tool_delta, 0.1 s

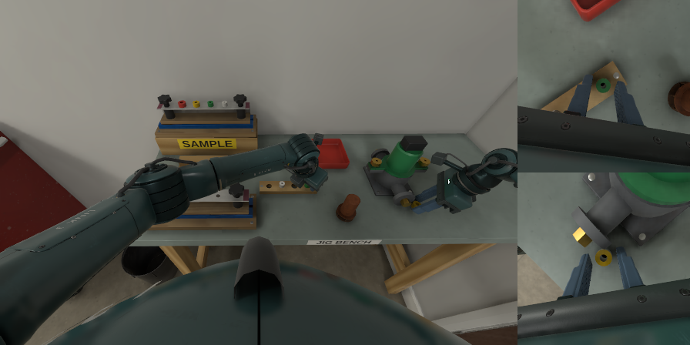R 461 527 341, -28 95 15, 49 1 87, 35. L 151 522 413, 26 92 29, 70 2 -71, 32. Base. Head 0 49. Camera 555, 0 75 66, 100 0 0

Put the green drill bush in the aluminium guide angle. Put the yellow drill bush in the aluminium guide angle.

R500500500500500500465 L500500500500500500468 B500500500 E501500
